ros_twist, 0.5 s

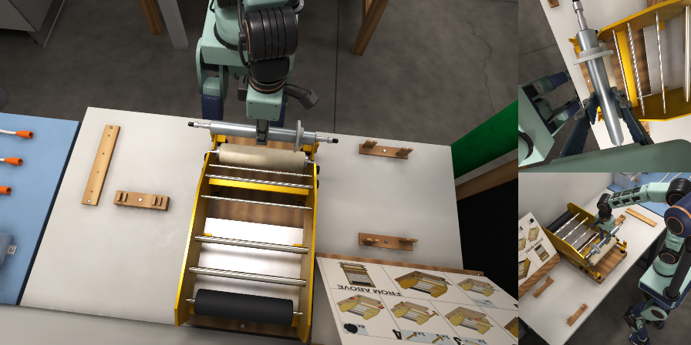R 384 100 247, 4 -1 -100, 100 -2 4, 31. Base. Camera 703 114 871, -33 -2 -94, -10 99 1

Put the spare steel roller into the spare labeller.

twist: {linear: {x: -0.093, y: 0.000, z: -0.146}, angular: {x: 0.00, y: -0.02, z: 0.00}}
gripper: {position: 0.022}
cmd_vel: {linear: {x: 0.000, y: 0.000}, angular: {z: 0.000}}
